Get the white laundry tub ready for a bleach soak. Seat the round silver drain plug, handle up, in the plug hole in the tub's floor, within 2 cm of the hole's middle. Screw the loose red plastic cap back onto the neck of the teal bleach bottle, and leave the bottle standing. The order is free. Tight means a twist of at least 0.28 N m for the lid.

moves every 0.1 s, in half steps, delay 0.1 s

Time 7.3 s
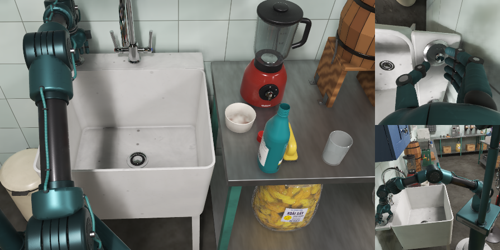C547 R396717541495597525483474595031t500474645i535523646m512524646r488523646l465523646

R487506499500498500500
R494504500
R496504499
hold
hold
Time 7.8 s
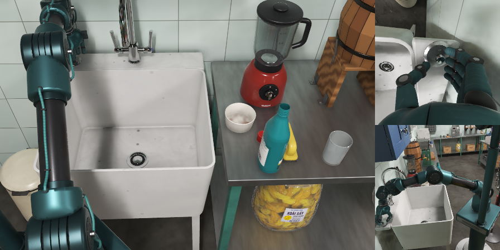C547 R394718541495597525482474595032t500474644i535523646m512524646r488523646l465523646

R500498500
R500492500
R498480499
R494472500
R487478499500498500500
R483490500500496500500
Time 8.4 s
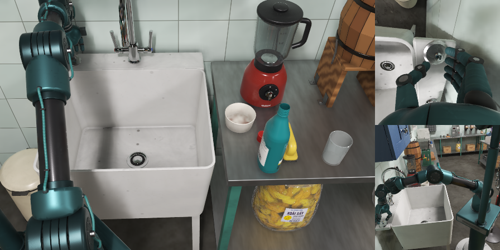C547 R392713541495597525481474595031t500474645i535523646m512524646r488523646l465523646

R485504500
R491516501
R497522503
R499522502
R499518502
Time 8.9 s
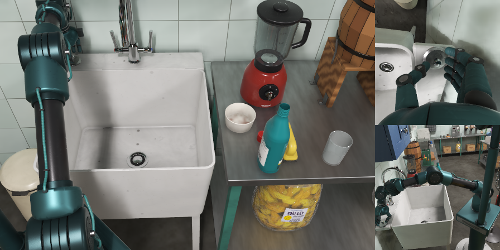C547 R390717541495597525480474595031t500474645i535523646m512524646r488523646l465523646

R500510500
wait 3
Rt500503500i500497500m500497500r500497500l500497500
Rt500504500i500496500m500496500r500496500l500496500
Ri500496500m500496500r500496500l500496500
Rt500504500i500496500m500496500r500496500l500496500
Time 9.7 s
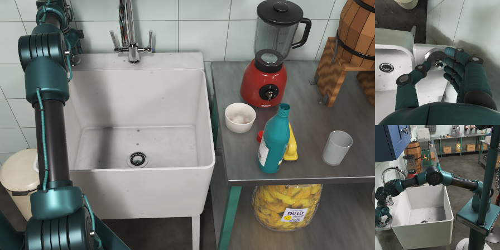C547 R390717541495597525480475595027t500476644i535521646m512521646r488521646l465521646

Rt500504500i500496500m500496500r500496500l500496500
Rt500504500i500496500m500496500r500495500l500496500
Rt500504500i500496500m500499500r500501500l500496500
Rt500504500i500496500m500501500l500496500
Rt500504500i500496500l500496500
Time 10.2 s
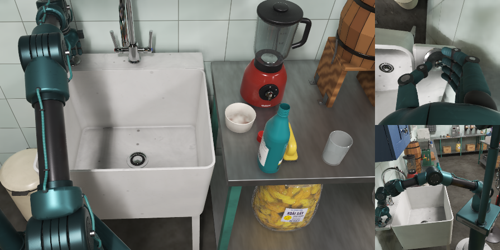C547 R390718541495597525480475595020t500480644i535515646m512518647r488518647l465515646

R501504503t500504500i500496500l500496500
Rt500504500i500496500l500496500
Ri500496500l500496500
Rt500504500i500495500l500495500
Ri500495500l500495500
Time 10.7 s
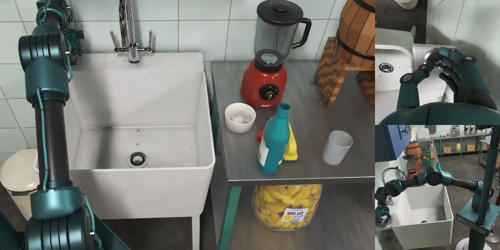C547 R390718541495597525480475595017t500484644i535510646m512519647r488520647l465510646

Rt500501501i500495500l500495500
Rt500502500i500500499m500498500r500499500l500500499
Rt500507497i500499499m500496499r500496499l500499499
Rt500513494i500498498m500494498r500494498l500498498
Rt500513494i500497498m500494498l500497498
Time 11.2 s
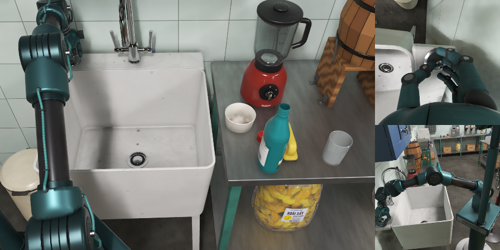C547 R390718541495597525480474595014t500487644i535506646m512519647r488518646l465506646

Rt500512495i500496499m500492498r500494499l500496499
Rr500493498
hold
Rm500490498r500492498
R499498497i500499500m500490497l500499500
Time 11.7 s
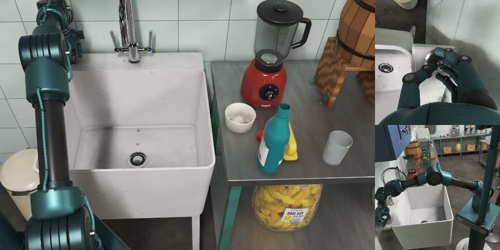C547 R390718542495597525480474595011t500489643i535502644m512519647r488518646l465502644

R498494495
R497488486
R498482473
R500474457
R507468443502502501500
